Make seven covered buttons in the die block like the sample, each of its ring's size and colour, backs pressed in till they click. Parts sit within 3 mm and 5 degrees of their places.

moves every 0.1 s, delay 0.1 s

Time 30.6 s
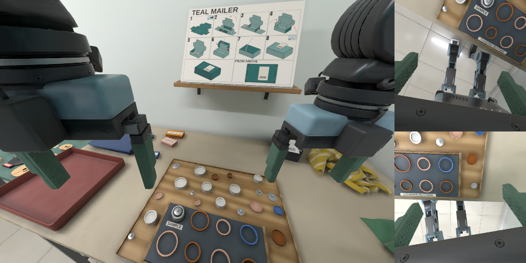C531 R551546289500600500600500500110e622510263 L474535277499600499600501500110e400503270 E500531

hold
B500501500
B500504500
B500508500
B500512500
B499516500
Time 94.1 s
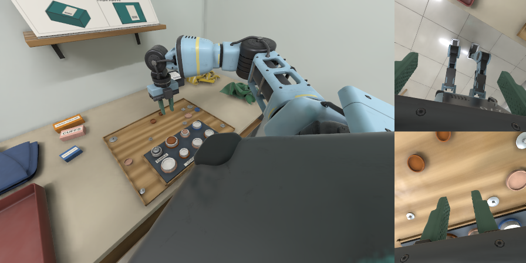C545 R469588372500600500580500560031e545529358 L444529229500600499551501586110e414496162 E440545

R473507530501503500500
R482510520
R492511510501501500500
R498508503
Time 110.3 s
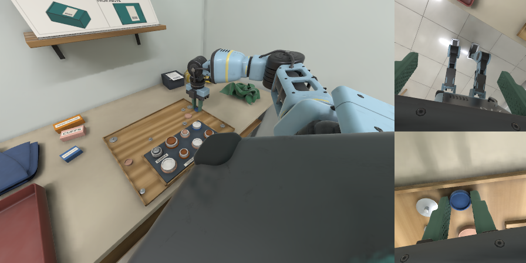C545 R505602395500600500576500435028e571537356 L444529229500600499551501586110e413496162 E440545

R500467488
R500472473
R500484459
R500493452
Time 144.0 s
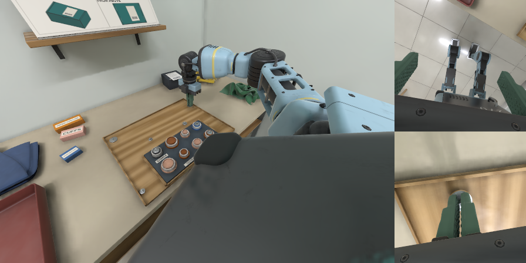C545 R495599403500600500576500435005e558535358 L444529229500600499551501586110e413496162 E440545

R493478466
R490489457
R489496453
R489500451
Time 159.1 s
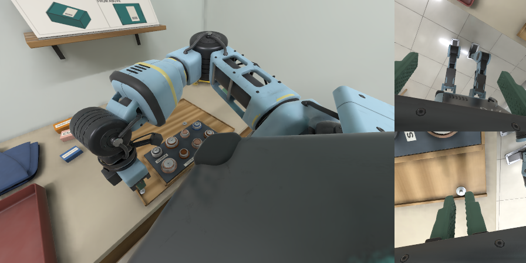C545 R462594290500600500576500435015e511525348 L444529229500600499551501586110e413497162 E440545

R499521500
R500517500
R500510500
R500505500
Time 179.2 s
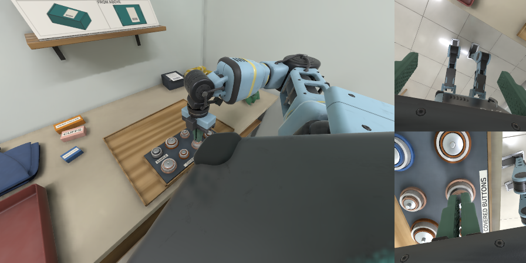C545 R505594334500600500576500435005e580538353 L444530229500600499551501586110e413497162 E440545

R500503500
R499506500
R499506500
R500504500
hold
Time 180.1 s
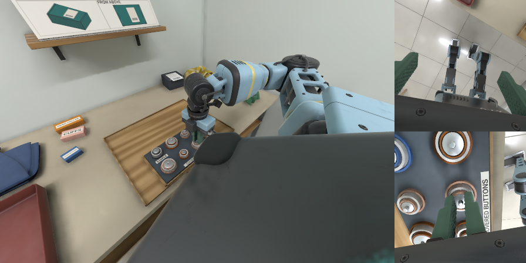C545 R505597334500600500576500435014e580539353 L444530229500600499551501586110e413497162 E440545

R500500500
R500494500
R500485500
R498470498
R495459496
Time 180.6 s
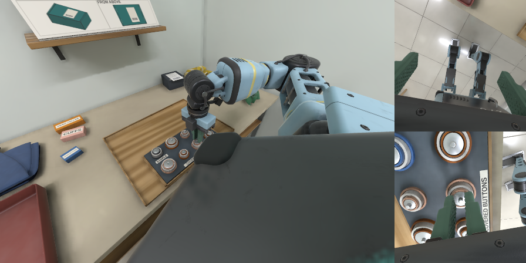C545 R505593334500600500576500435014e580538353 L444530229500600499551501586110e413497162 E440545

R487454492
R478455488500500500540e468480508
R470460483500500499540
R464465480500500499540
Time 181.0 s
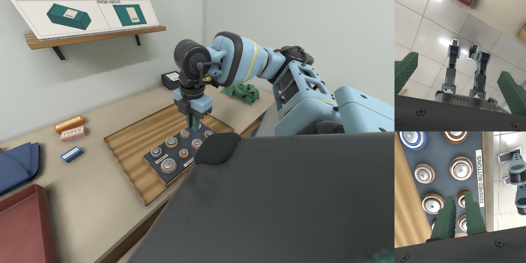C545 R499574331499600500576500435014e571532356 L444530229500600499551501586110e413497162 E440545

R463471479500500500540
R466475481500500500540
R476482486500500500540
R485488491500500501540
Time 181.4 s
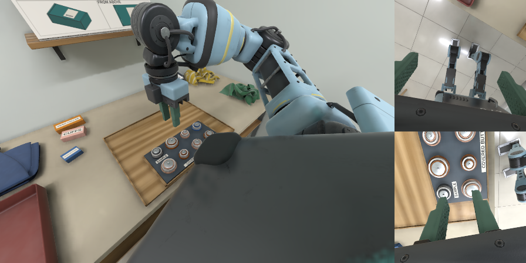C545 R483561322500600500576500435040e550523357 L444530229500600499551501586110e413497162 E440545

R493494497500500501540
R498499500500500500540
R500501500500500500527
hold
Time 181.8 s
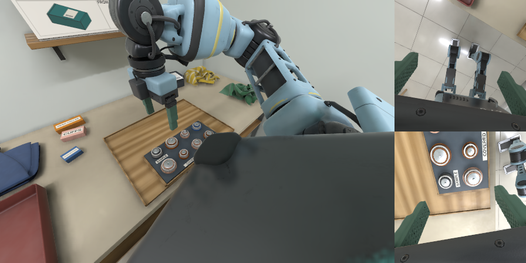C545 R479557320500600500576500435097e545520357 L444530229500600499551501586110e413497162 E440545

hold
hold
hold
hold
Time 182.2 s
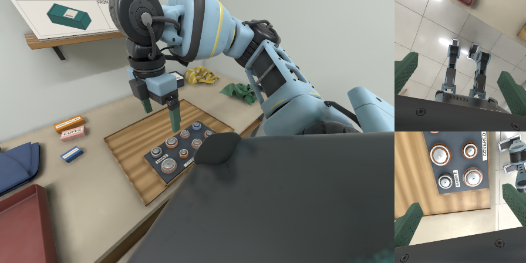C545 R479557320500600500576500435110e545520357 L444530229500600499551501586110e413497162 E440545

hold
hold
hold
hold
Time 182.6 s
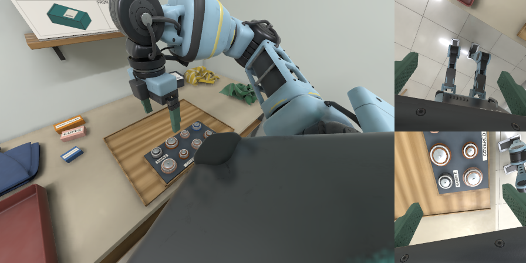C545 R479557320500600500576500435110e545520357 L444530229500600499551501586110e413497162 E440545

done
